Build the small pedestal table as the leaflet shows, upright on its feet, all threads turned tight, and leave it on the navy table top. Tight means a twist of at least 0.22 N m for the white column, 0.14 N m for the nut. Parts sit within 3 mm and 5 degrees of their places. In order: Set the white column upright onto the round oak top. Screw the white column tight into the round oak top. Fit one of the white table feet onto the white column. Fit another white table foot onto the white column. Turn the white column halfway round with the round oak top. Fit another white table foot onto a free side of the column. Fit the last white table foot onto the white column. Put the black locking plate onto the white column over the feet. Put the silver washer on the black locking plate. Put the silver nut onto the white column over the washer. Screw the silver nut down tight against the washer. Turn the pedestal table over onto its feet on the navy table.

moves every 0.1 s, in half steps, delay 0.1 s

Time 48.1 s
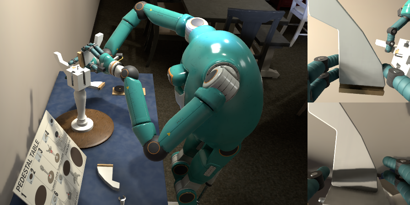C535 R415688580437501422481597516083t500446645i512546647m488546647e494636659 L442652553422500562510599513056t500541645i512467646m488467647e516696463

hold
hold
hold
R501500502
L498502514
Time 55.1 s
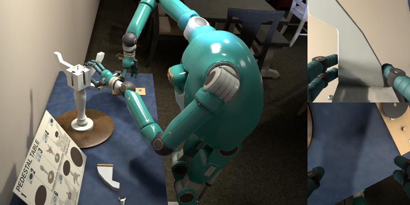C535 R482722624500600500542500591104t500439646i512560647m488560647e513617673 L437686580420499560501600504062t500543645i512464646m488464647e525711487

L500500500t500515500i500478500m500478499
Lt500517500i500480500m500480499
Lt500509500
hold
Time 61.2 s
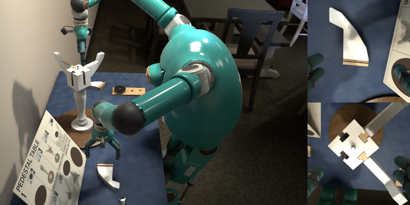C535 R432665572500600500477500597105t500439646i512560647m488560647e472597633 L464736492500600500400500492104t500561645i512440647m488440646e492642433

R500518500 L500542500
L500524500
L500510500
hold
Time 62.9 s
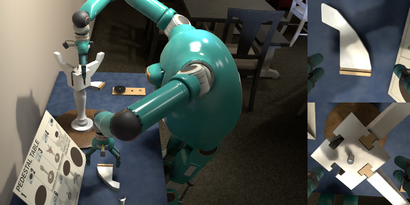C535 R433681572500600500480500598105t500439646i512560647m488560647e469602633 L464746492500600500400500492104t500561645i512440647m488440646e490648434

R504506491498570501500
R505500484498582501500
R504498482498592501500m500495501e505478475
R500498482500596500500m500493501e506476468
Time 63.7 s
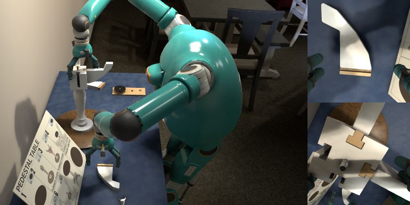C535 R433682565500600500580500560113t500434644i512560647m488567645e470596624 L464746492500600500400500492104t500561645i512440647m488440646e490648434

R485496488499600503500t500509502m500486503
R481496489496600502500t500510502m500484503
R482496491496600502500t500511502m500483503e508484467
R481496494499600503500m500482503
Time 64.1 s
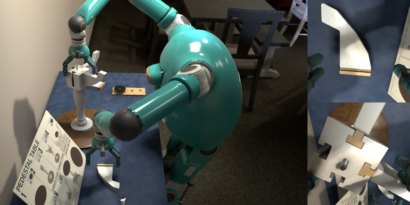C535 R430682562500600500600500497112t500435645i512560647m488567645e471594617 L464746492500600500400500492104t500561645i512440647m488440646e490648434

R480496497499598503500t500512502m500481503
R480498501496598502500m500481502e502496481
R480498506496600502500t500512501m500480502e500500491
R481498507498600501500t500513501m500480502e496508505
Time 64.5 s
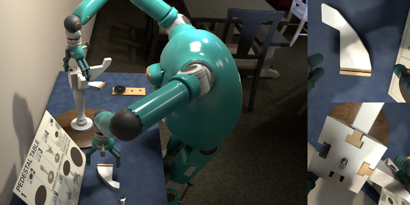C535 R426682562500600500576499435110t500435645i512560647m488565646e472592611 L464746492500600500400500492104t500561645i512440647m488440646e490648434

R485498510498598501500t500514502m500479502e495508507
R486498512499594503500e497504504
R490498512499580503500t500514502m500479502e502498504
R493498508498560501500t500514502m500479502e503496496
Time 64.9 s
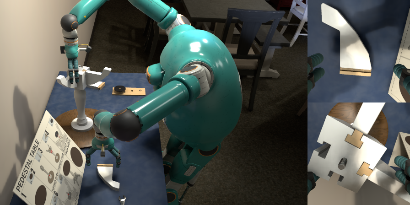C535 R422682564500600500520500402108t500436645i512560647m488563646e471594612 L464746492500600500400500492104t500561645i512440647m488440646e490648434

R496500506498536501500t500514502m500479502
hold
Rt500515502m500479502
Rm500478502
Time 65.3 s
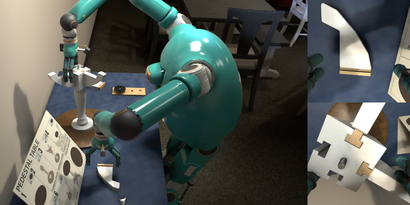C535 R421682565500600500497500400107t500437645i512560647m488562646e471593612 L464746492500600500400500492104t500561645i512440647m488440646e490647434

hold
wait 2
R502500499m500478502
Rt500515502
hold
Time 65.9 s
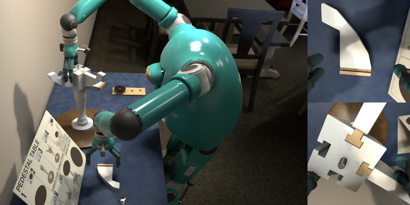C535 R421682565500600500496500400106t500438645i512560647m488561647e471593612 L464746492500600500400500492104t500561645i512440647m488440646e490648434

hold
R501478497500492500500t500509501m500488501 L500472500
R500454500497482499500t500508501m500490501 L500448500
R492432515487490500500 L500462500
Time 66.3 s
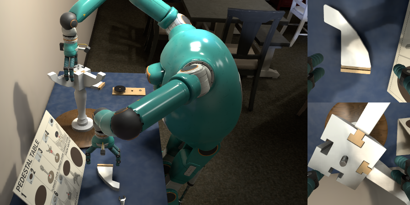C535 R421679565500600499502499400099t500442646i512560647m488555647e472593613 L464742492500600500400500492104t500561645i512440647m488440646e491646434

R485438537474506498500t500502500m500497500 L502498499
R474488563455524492500t500496500m500506500 L501530502e488514508
R465540581440538488500t500494499m500508499 L498546501
R467560589435546488500m500508499 L498534501
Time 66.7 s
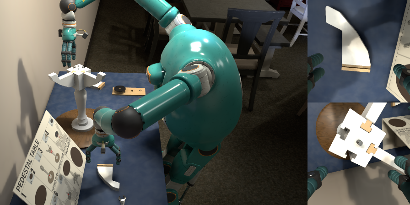C535 R417672574502596474492474404097t500443646i512560647m488554648e474593629 L464743492500600500400500492104t500561645i512440647m488440646e491645434

R474550585436552490500 L500508500498500501500
R485552580441556485500
R486556574445558485500t500499500
R486566570452562489500
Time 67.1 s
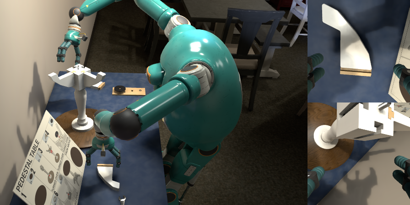C535 R412683592490575434454438436104t500440645i512560647m488560647e479610658 L464746492500600500400500492104t500561645i512440647m488440646e490647434

R487578567461568493500
R495592565478572500500
R502598564496572505500 L500500500
R510586563511572508500
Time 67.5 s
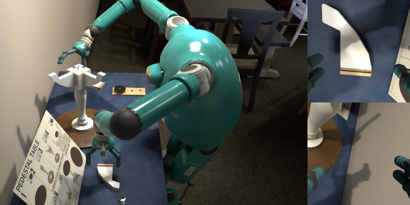C535 R409703609451559436430430488104t500439645i512560647m488560647e491627677 L464746492500600500400500492104t500561645i512440647m488440646e490647434

R517568563519572511500
R521546568520574508500e508508507
R521532577516578501500
R520526582510580488500
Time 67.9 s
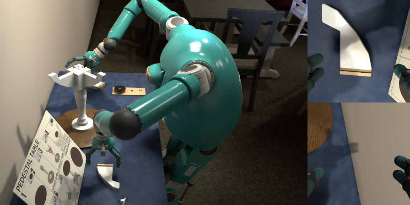C535 R413715625425563481434427518104t500439645i512560647m488560647e493629679 L464746492500600500400500492104t500561645i512440647m488440646e490647434

R517530581502578479500
R512534575493574472500e474492480
R510534567484572468500e472490476
R508532559478572466500
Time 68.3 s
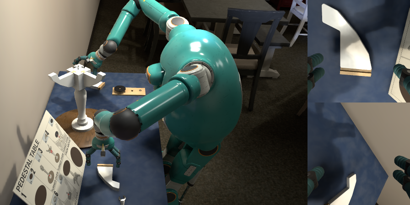C535 R417722641436576514440439552104t500439645i512560647m488560647e490629676 L464746492500600500400500492104t500561645i512440647m488440646e490647434

R509532552473570465500
R509526547467568467500
R509522549467568470500
R519520564464568469500
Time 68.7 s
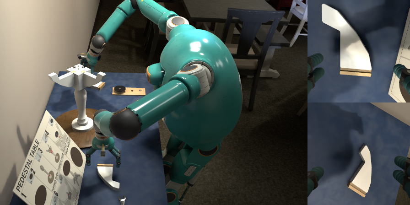C535 R420730654473594520471472591104t500439645i512560647m488560647e486629673 L464746492500600500400500492104t500561645i512440647m488440646e490647434

R530516577461566468500
R534532575466554473500e511522512
R529556561474540480500
R517566538485524488500
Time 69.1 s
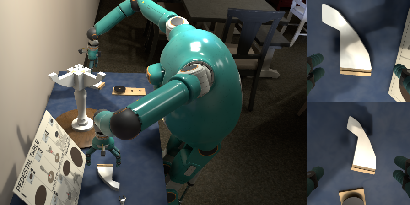C535 R428737669498600502508498600104t500439645i512560647m488560647e488634675 L464746492500600500400500492104t500561645i512440647m488440646e490647434

R507560514
R500536500500502500500
hold
R500500500
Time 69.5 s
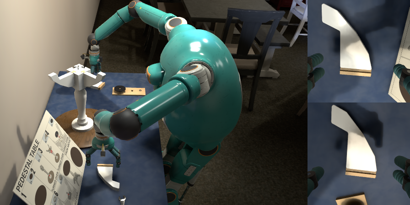C535 R429746671500600500513500599104t500439645i512560647m488560647e486640674 L464746492500600500400500492104t500561645i512440647m488440646e490647434

hold
R500502500t500503500i500498500m500498500 Lt500497500i500503500m500504500
R503516501t500511500i500489500m500489500 L502514504t500488500i500511500m500512500
R508534503t500512500i500488500m500488500 L504532507t500488500i500512500m500513500
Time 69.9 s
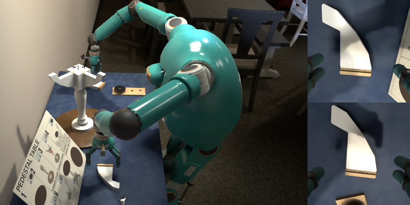C535 R429746671500600500513500599102t500440645i512559647m488559647e486640674 L464746492500600500400500492100t500559645i512442647m488442646e490647434

R511546503t500509500i500488500m500488500 L506544508t500491500i500512500m500513500
R509550504500498500500t500505500i500488500m500488500 L506548508t500495500i500512500m500513500
R506548504t500504500i500488500m500488500 L503544505t500496500i500512500m500513500
R503538501t500505500i500488500m500488500e490522489 L501534502t500495500i500512500m500512500
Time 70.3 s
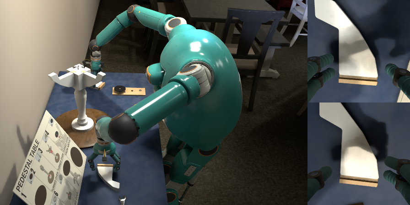C535 R431757672500600500512500599075t500451646i512544647m488543647e485646673 L465756494500600500400500492073t500548646i512457647m488459646e488654437

R499524498t500507500i500488500m500488500 L500522500t500492500i500512500
R499514498t500509500i500488500m500488500 L500514500t500491500i500512500m500497500
Rt500510500i500495500m500501500 Lt500501500i500501500m500500501
Rt500502500m500498500 Lt500493499i500505499m500507499
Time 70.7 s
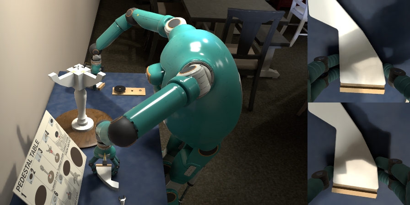C535 R431761672500600500512500599058t500457646i512531647m488533647e483650672 L465760494500600500400500492060t500543646i512467647m488465646e488657438

Rt500511499i500491498m500489498 Lt500482497i500513497m500516497
R501502502t500521496i500483495m500480495 Lt500473495i500520495m500520495
Rt500526494i500479494m500478494 Lt500474495
Rt500526494i500481495 Lt500473494i500521495m500521495
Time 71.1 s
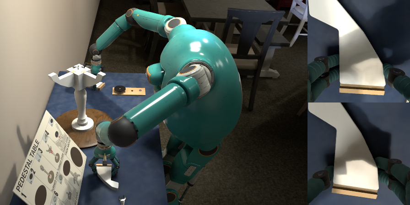C535 R431761672500600500512500599056t500458645i512530646m488533646e483650672 L465760494500600500400500492057t500541645i512468646m488468646e488658438

Rt500527494i500480495m500478495
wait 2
R500472500 L500472500
R500440500500496500500 L500440504504500498500e504456487
R497406499505482504500 L505412513512498496500e513440477
R500394496511464508500 L515400528523496493500e525440469
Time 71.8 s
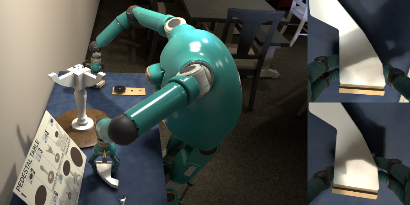C535 R431755672500600500511500599056t500459645i512530646m488533647e485645673 L465754494500600501400500492056t500541645i512468646m488468646e488653436

R495404491517442511500 L523406553543492487500e536454466
R495426489523426513500 L528418576559488483500
R494440488528422515500 L518426587563478483500
R494446488531422516500 L508430595562468481500
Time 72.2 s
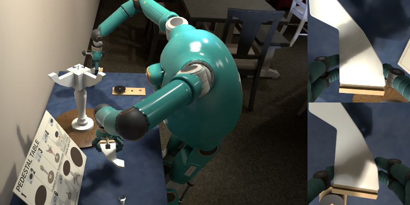C535 R430734671489599510470487595056t500459645i512530646m488533647e493631678 L470733506508595530401512488056t500541645i512468646m488468646e496643429

R492444484533424517500 L499434599559460479500
R492446484536426518500e534476514 L495438604556454473500
R492448484541428519500e531480511 L498446609553452468500
R491448482545432522500e529486512 L502454614552456465500
